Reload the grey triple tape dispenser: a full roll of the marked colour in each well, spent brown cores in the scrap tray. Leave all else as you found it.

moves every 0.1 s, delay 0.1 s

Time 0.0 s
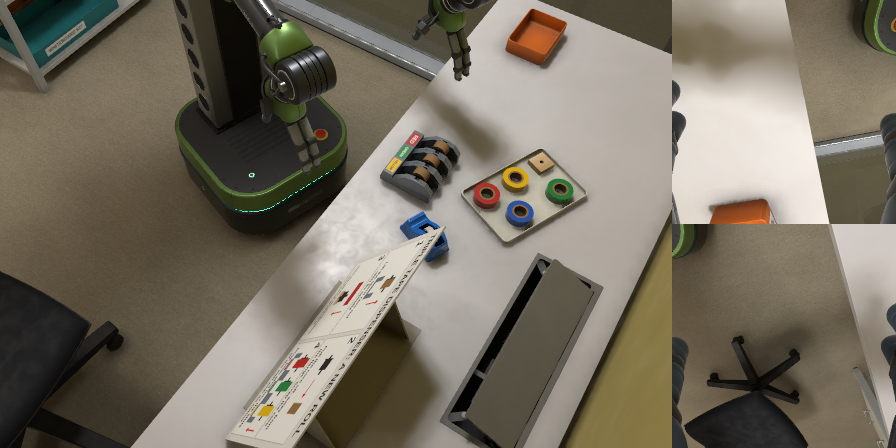C557 R478737451500600500561500421126t500425646i512574647m488574647e443651504 L558751525500600500439500579126t500575645i512426647m488426647e526655575

R499499501 L499499501
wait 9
B502501500
B506502500
B512504500
B519506500
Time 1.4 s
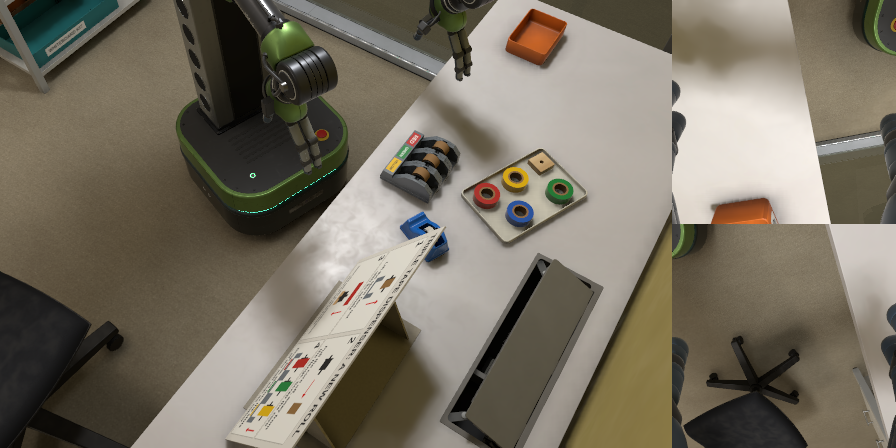C557 R479737451500600500561500421126t500425646i512574647m488574647e444651503 L559751525500600500439500579126t500575645i512426647m488426647e527655575

B526509500
L502500500 B531511500
B536513500
B540514500
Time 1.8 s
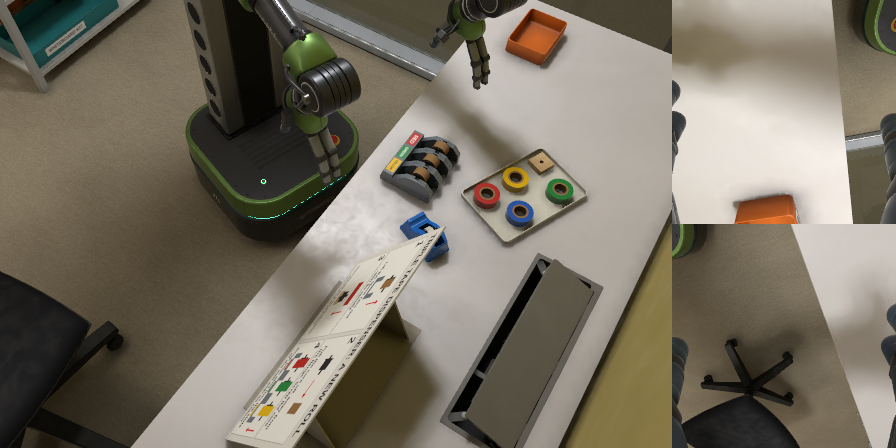C557 R490737444500600500561500421126t500425646i512574647m488574647e453650497 L569751518500600500439500579126t500575645i512426647m488426647e536654568

B545515500
B548516500
B551518500
B552519500
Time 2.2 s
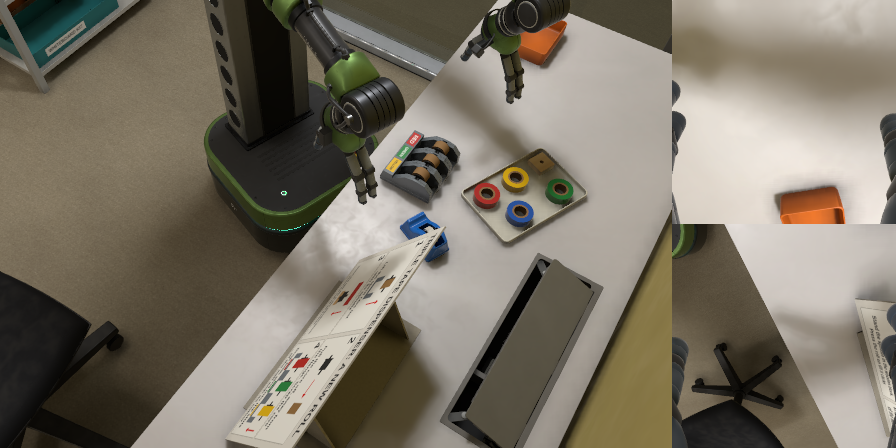C557 R509737431500600500561500421126t500425646i512574647m488574647e474651484 L589751506500600500439500579126t500575645i512426647m488426647e557655555

B554519500
B554518500
B554518500
B552518500
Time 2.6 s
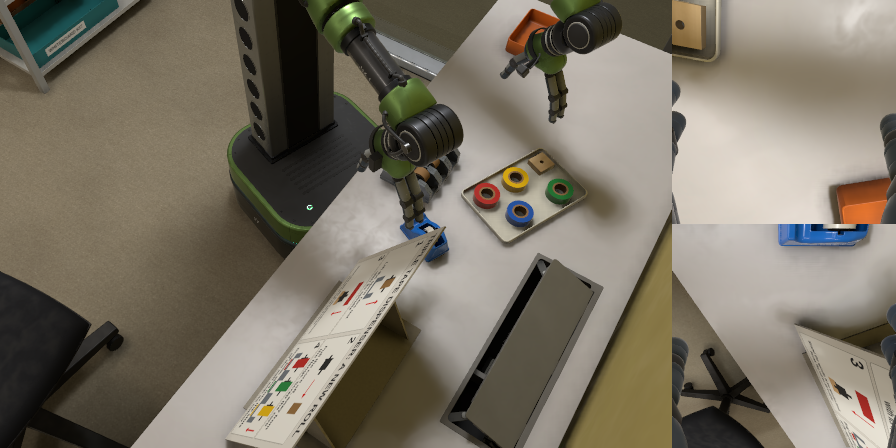C557 R529737418500600500561500421126t500425646i512574647m488574647e493651471 L609751492500600500439500579126t500575645i512426647m488426647e577655542

B550518499
B547516499
B544515500
B540514501
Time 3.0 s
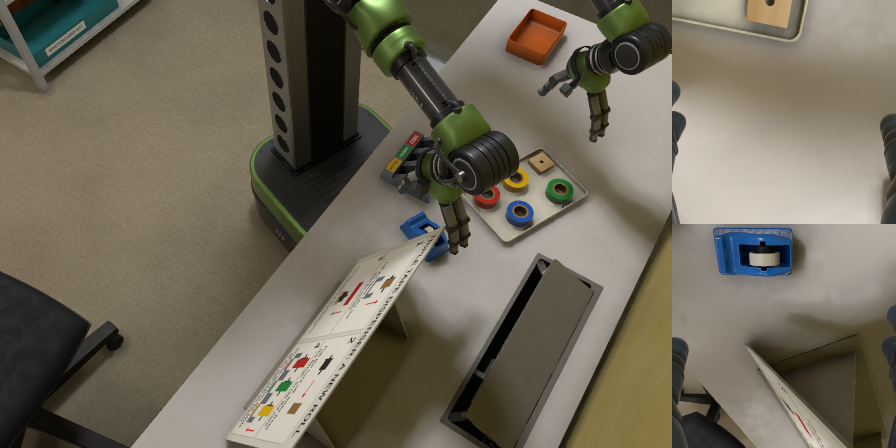C557 R547737406500600500561500421126t500425646i512574647m488574647e511651459 L627752480500600500439500579126t500575645i512426647m488426647e595655531

B536513500
B530510500
B524508500
B518506500
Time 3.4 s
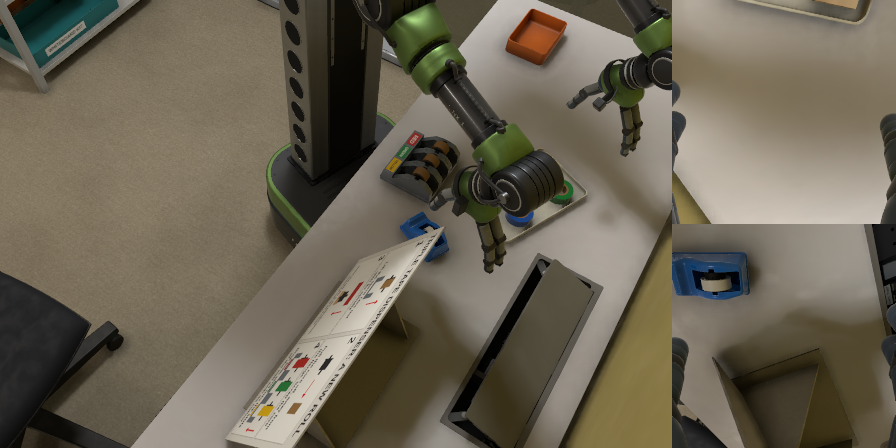C557 R559738399500600500561500421126t500425646i512574647m488574647e523651452 L639752473500600500439500579126t500575645i512426647m488426647e606655523

B513504500
hold
hold
hold
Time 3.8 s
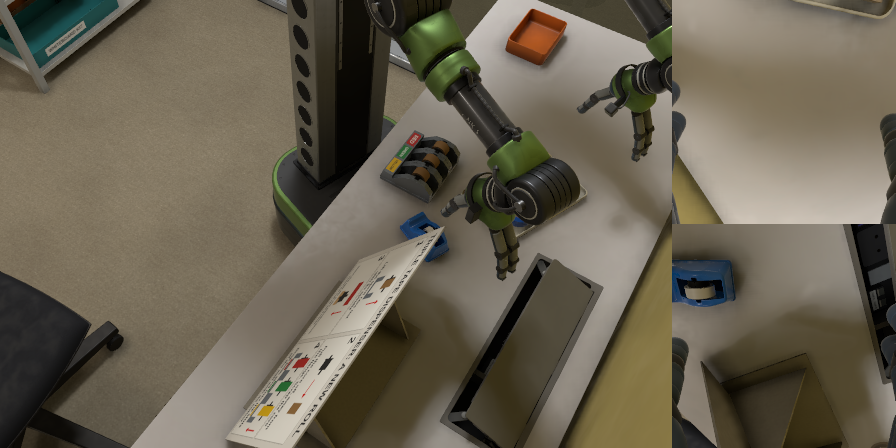C557 R562738397500600500561500421126t500425646i512574647m488574647e525651450 L641752471500600500439500579126t500575645i512426647m488426647e609655521

hold
hold
hold
R513509504494501497500t500502500i500498500m500498500 L494498492496508502500t500497500i500503500m500503500
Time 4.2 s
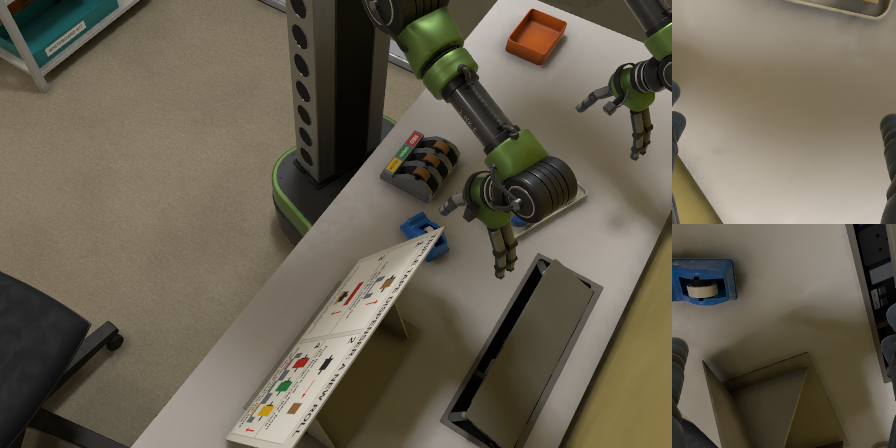C557 R561737397500600500561500421126t500425646i512574647m488574647e526651450 L641751471500600500439500579126t500575645i512426647m488426647e609655521

R526519509488503494500t500511500i500489500m500489500 L487494484492516504500t500489500i500511500m500511500
R541529517480508488500t500512500i500488500m500488500 L481489476487526507500t500488500i500512500m500512500
R551534524475513482500t500511499i500489499m500489499 L479483472484532509500t500489500i500511500m500511500
R557534534472519476500t500510499i500490499m500490499 L479478471483538510500t500489500i500511500m500511500
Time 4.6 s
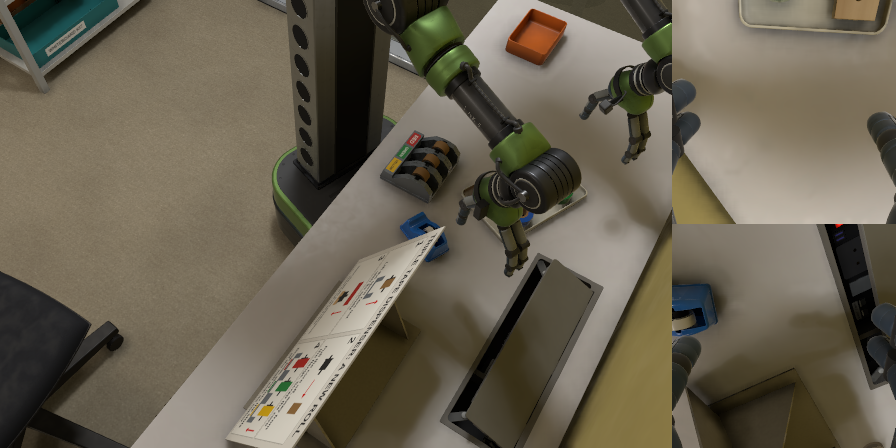C557 R570743399507599487557486419110t500436646i512563647m488563647e526654454 L637750466495600492453505588110t500564646i512437647m488437647e607656521

R558530544472524471500t500511500i500489500m500489500 L479475472483542509500t500489500i500511500m500511500
R554521555475527466500t500512500i500488500m500488500 L477474476483544509500t500489500i500511500m500511500
R548513564480529462500t500513499i500487498m500487498 L474475480483545509500t500489500i500511500m500511500
R539504572485530458500t500512495i500488494m500488494 L471476484484545508500t500489500i500511500m500511500
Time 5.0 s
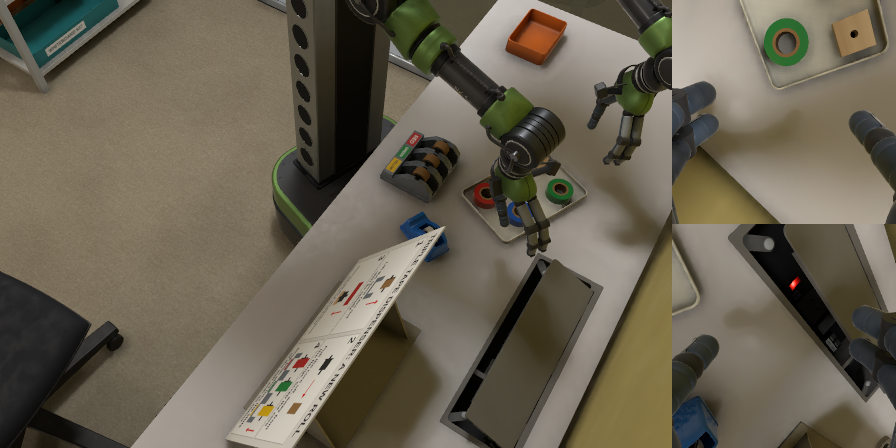C557 R588753411527586456527450418084t500449645i512550647m488550647e519665473 L631743457479596480494519598085t500552646i512450647m488450647e604657522

R531497579490529456500t500512489i500487488m500487488 L466478487484546508500t500489500i500511500m500511500
R522491585496527454500t500513485i500487486m500487486 L461481492485546507500t500489500i500512500m500512500
R514487588500524453500t500512489i500489490m500489490 L455484495486547507500t500489500i500512500m500512500
R506484589503521453500t500501500i500501500m500501500 L449487500487547506500i500507500m500507500
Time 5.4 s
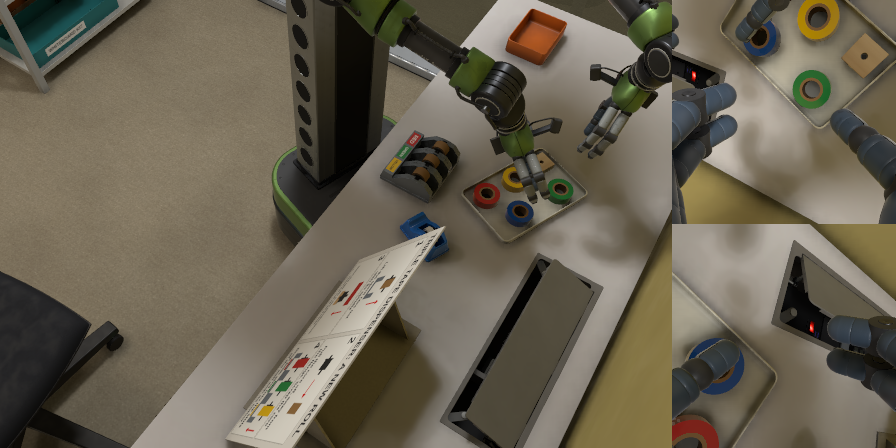C557 R598752435544564437477440423050t500465633i512532634m488532634e502673493 L620736452460589479537536585059t500538646i512463647m488463647e599660524

R499483588505518454500t500505498i500497498m500497498 L444490503487547506500t500493499i500505499m500505499
R494481586507513454500t500502498i500498498m500498498 L438493507487547507500t500497500i500503500m500503500
R489479584508509455500t500502496i500498497m500498497 L434494511488547507500t500494499i500505499m500505499
R484476581510505455500t500502498i500498499m500498499 L429496516488547508500t500486497i500511498m500511498
